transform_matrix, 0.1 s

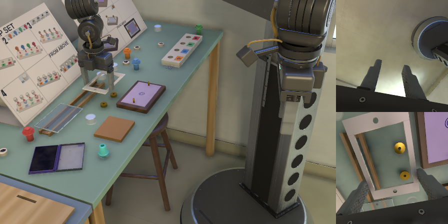R 445 -345 72, 0 0 -100, -56 83 0, 91. L 381 418 351, 0 0 -100, -68 -74 0, 40. Base. Camera 866 804 781, -43 -70 -57, -84 54 -3
right matrix: -0.826 -0.564 0.004 0.445 -0.564 0.826 -0.001 -0.345 -0.003 -0.003 -1.000 0.072; gripper: 0.091
left matrix: 0.736 -0.677 -0.001 0.381 -0.677 -0.736 0.000 0.418 -0.001 0.000 -1.000 0.351; gripper: 0.040
base: 0.000 0.000 0.000

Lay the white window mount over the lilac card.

right matrix: -0.826 -0.564 -0.003 0.400 -0.564 0.826 0.000 -0.305 0.002 0.002 -1.000 0.072; gripper: 0.081
left matrix: 0.736 -0.677 -0.001 0.382 -0.677 -0.736 0.000 0.419 -0.001 0.000 -1.000 0.351
